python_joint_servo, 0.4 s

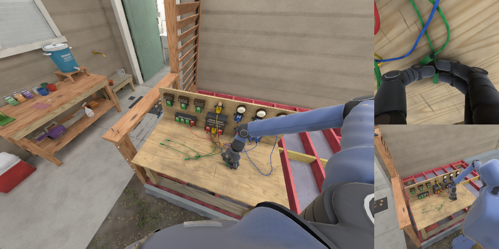R joints 77 65 -121 114 -51 -21 -74, 513 -431 6, 1 1 -100, -89 -45 -1, 3, tips 0 -15 158, 15 8 159, -15 14 160. Torso joints 914. Camera 135 -27 911, 68 -15 -72, -21 -98 0
arm.servo_j([1.344, 1.127, -2.107, 1.989, -0.892, -0.373, -1.286])
arm.gripper.move(0.003)
arm.move_thumb(0.000, -0.015, 0.158)
arm.move_index(0.015, 0.008, 0.159)
arm.move_middle(-0.015, 0.014, 0.160)
torso.move(0.914)

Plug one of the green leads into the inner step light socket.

arm.servo_j([1.381, 1.124, -2.076, 2.138, -1.004, -0.415, -0.891])
arm.gripper.move(0.000)
arm.move_thumb(0.000, -0.009, 0.155)
arm.move_index(0.015, 0.004, 0.157)
arm.move_middle(-0.015, 0.007, 0.157)
